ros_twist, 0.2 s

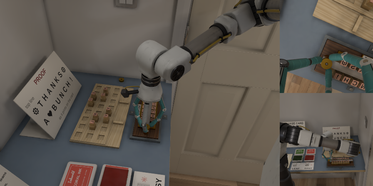R 379 -261 55, -1 1 -100, 27 -96 -1, 23, tips 0 -17 199, 18 3 199, -13 13 199. Base. Camera 138 265 691, 36 -68 -64, -86 -50 5

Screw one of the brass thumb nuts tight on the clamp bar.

twist: {linear: {x: 0.003, y: 0.001, z: 0.033}, angular: {x: 0.00, y: 0.00, z: 0.40}}
gripper: {position: 0.029}
thumb: {thumb_x: 0.000, thumb_y: -0.023, thumb_z: 0.000}
index: {index_x: 0.027, index_y: 0.020, index_z: 0.003}
middle: {middle_x: -0.022, middle_y: 0.006, middle_z: 0.000}
cmd_vel: {linear: {x: 0.000, y: 0.000}, angular: {z: 0.00}}
